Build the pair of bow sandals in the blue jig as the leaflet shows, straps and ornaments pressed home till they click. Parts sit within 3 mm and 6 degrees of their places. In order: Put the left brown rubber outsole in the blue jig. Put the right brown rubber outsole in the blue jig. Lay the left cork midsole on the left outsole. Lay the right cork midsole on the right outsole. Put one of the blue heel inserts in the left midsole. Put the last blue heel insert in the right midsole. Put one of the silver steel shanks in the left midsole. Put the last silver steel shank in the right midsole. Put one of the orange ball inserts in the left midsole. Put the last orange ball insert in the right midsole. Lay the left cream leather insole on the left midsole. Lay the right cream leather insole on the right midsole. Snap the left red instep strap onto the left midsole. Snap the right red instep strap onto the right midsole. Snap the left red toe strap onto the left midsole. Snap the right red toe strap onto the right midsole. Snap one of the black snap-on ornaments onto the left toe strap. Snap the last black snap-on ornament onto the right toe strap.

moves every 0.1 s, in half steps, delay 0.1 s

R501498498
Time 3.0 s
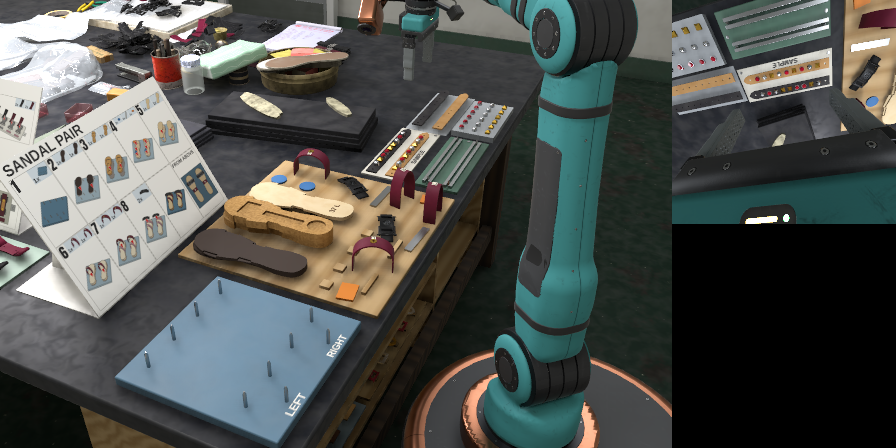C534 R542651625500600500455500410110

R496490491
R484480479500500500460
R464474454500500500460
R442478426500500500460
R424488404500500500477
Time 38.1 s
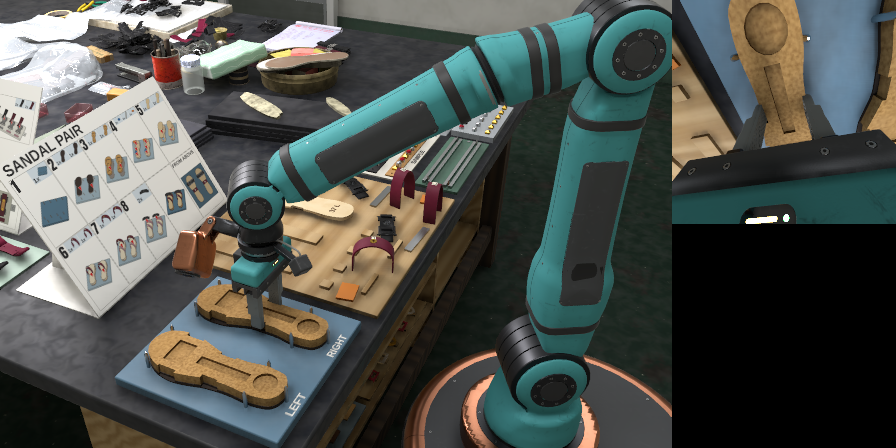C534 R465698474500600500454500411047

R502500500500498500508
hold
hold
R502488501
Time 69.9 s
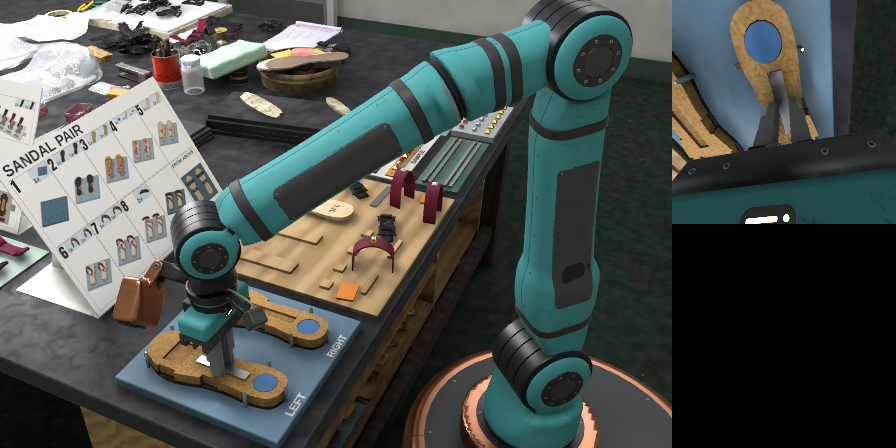C534 R450696442500600500454500411014

R502480500
R502480501
R502488501
hold
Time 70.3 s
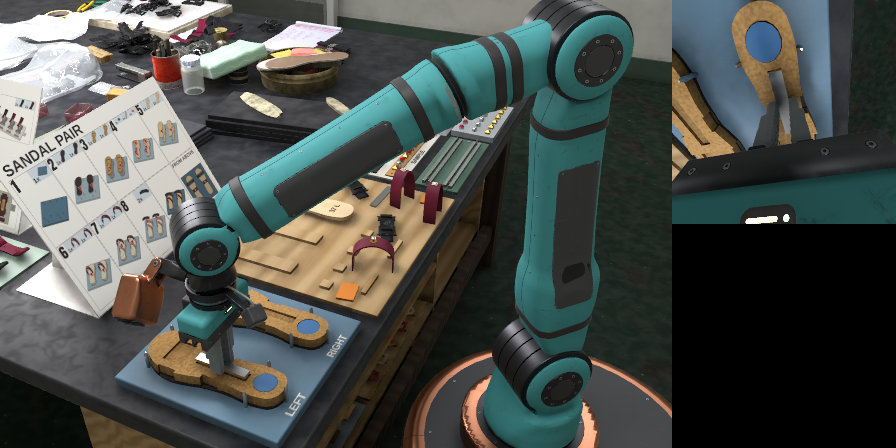C534 R450693442500600500454500411014

hold
R502502501
R502506501
R502506501
R502504500
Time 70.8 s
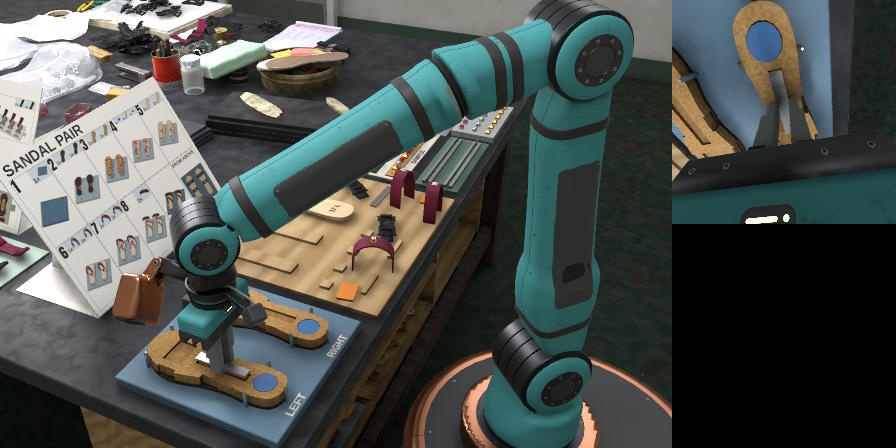C534 R450694442500600500454500411014

R502502500
R502504500
hold
hold
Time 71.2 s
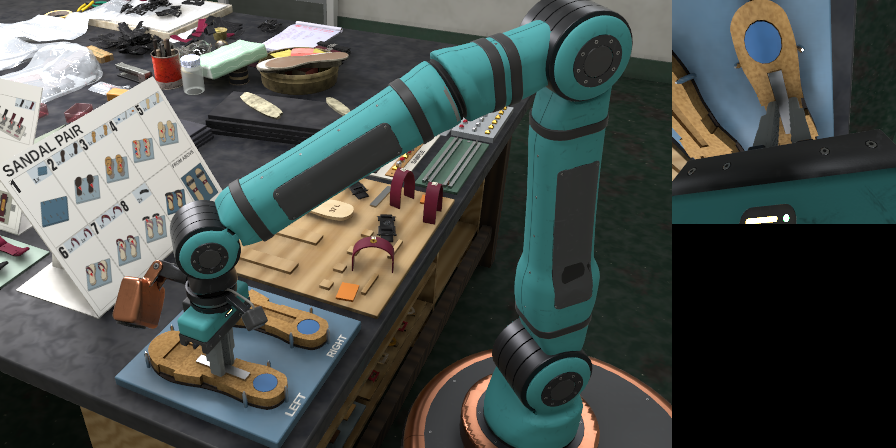C534 R450695442500600500454500411014

R502498501
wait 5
R502496501
hold
hold
hold
R502498501500498500510
R502498501500498500508
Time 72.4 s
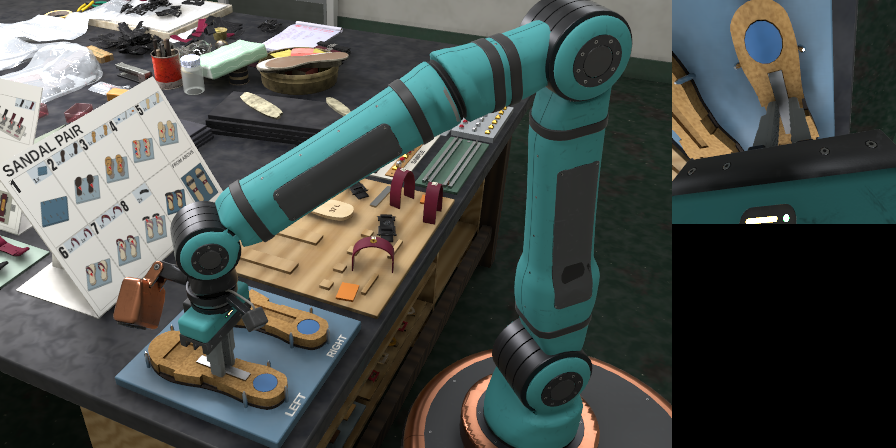C534 R450695442500600500454500411014

hold
hold
R502490501
R502476501
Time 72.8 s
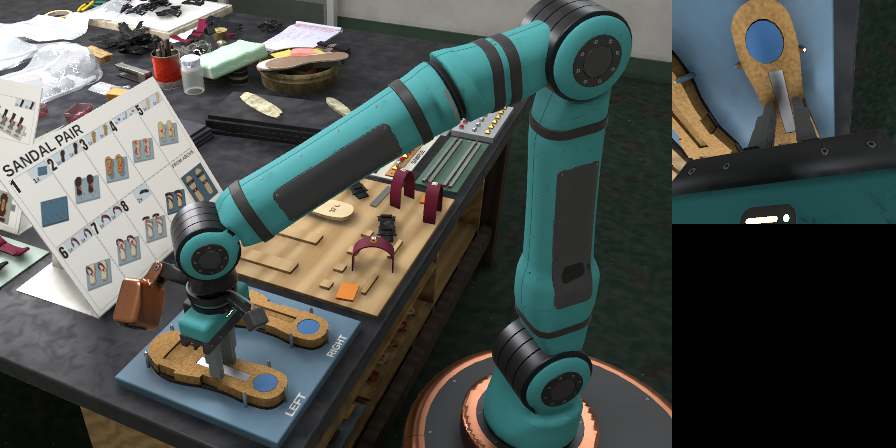C534 R450695442500600500455500411022

R507464513498502500540
R519456534498502500540
R535458565500502500540
R551464594500500500540
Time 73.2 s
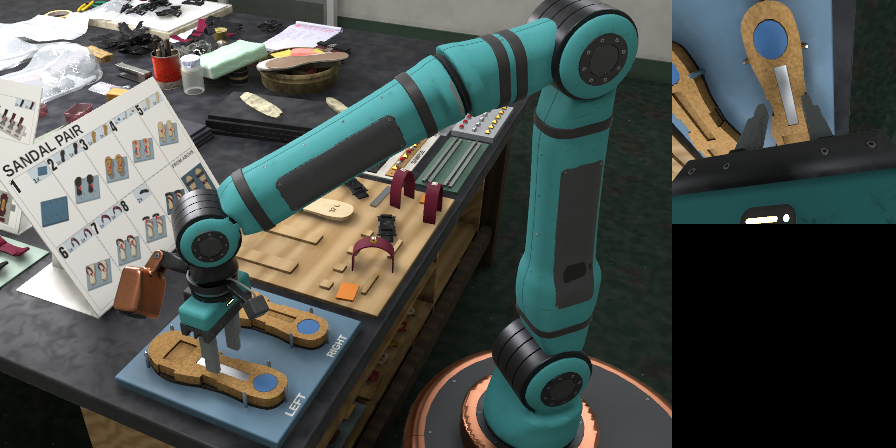C534 R452689446500600499454500411065

R560474615500500500531
R567480625
R567486627
R567488627502502500500
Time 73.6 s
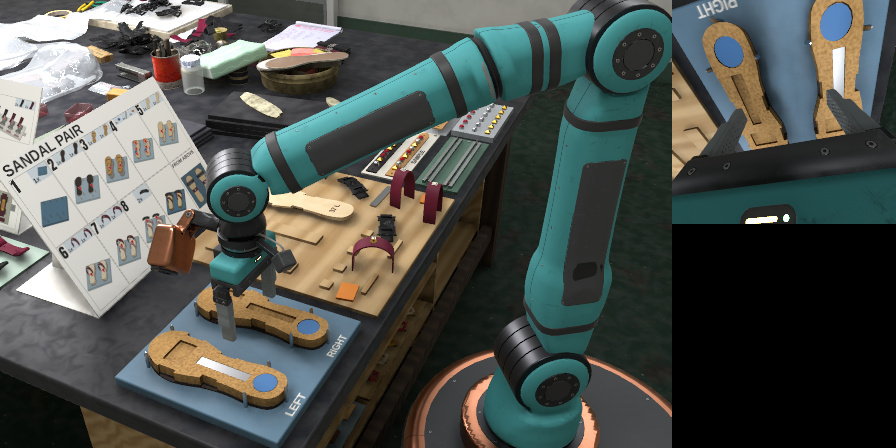C534 R463685466500600499454499411104

R567492627
R568494629
R568496629
R568498629
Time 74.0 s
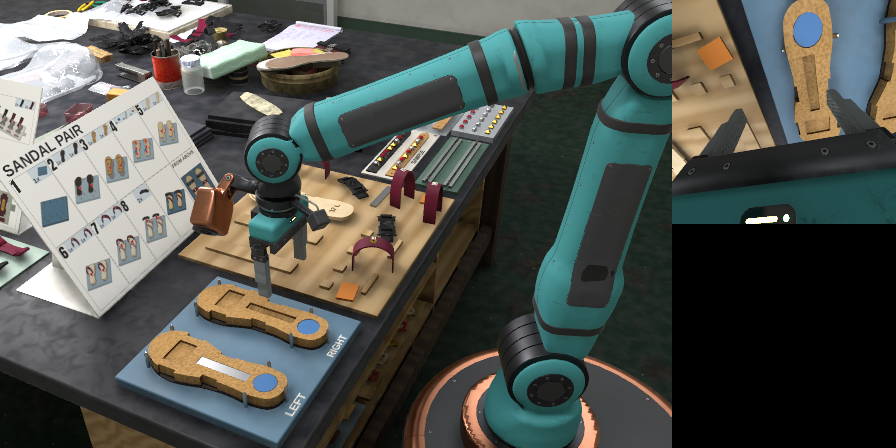C534 R475684489500600498453499412104

R567500627502502501500
R567502627
R565502628504502499500
R565504628
